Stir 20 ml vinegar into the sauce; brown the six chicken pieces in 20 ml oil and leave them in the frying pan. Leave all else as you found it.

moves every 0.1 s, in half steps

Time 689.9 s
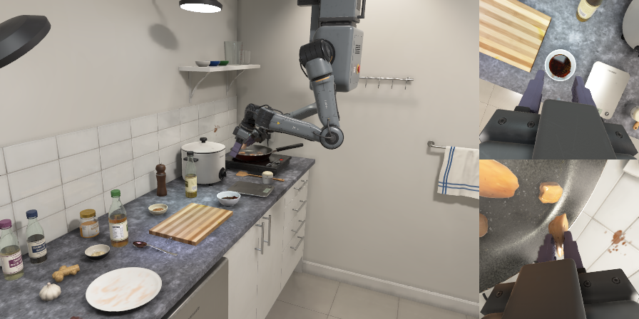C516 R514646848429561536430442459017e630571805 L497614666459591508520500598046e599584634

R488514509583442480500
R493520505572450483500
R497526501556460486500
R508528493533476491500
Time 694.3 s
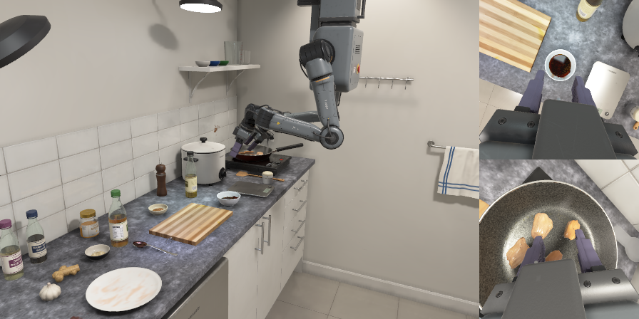C516 R516645824440578518476461589050e628585777 L497614666459591508520500598046e599584634

R488508473441572510500
R489520475448564503500
R487532486463546500500
R490546494480524498500
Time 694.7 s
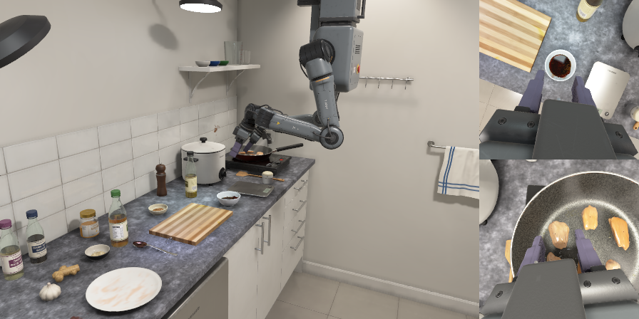C516 R513650819444582515522498597050e618586764 L497614666459591508520500598046e599584634

R491548500492508498500
R492542502
R494526503
R497510501
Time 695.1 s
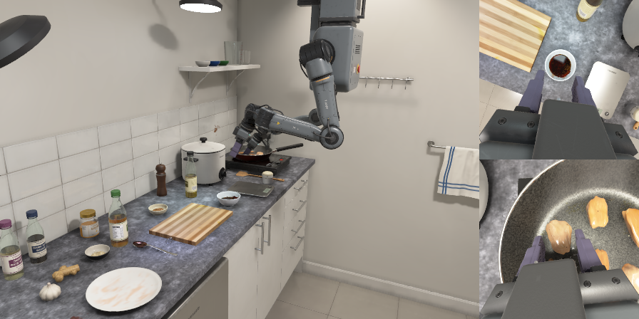C516 R511659819446583513526501597050e614585766 L497614667459591508520500598046e599584634

hold
R500500500
hold
R500500500500500500497
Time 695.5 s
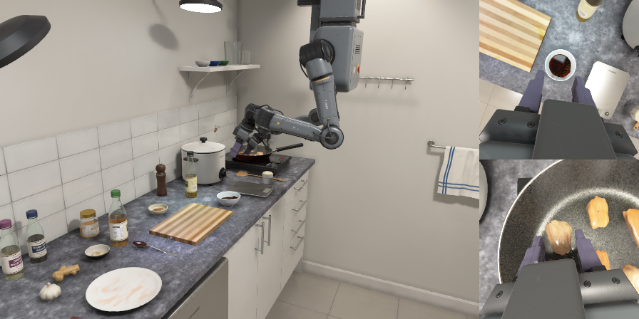C516 R511659819446583514526501597050e614585767 L497614667459591508520500598046e599584634

R500500500
hold
R500500500500500500496
hold
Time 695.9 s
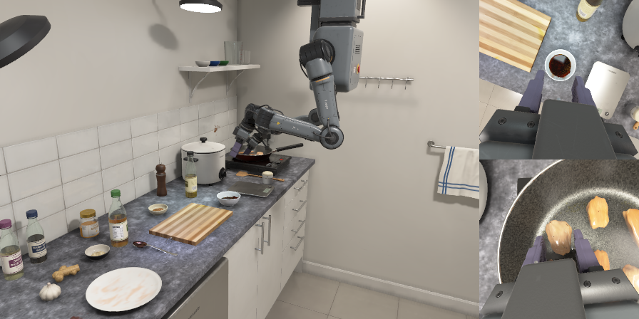C516 R511659819446583514526501597046e614585767 L497614667459591508520500598046e599584634

R500500500500500500497
hold
R500500500500500500497
hold
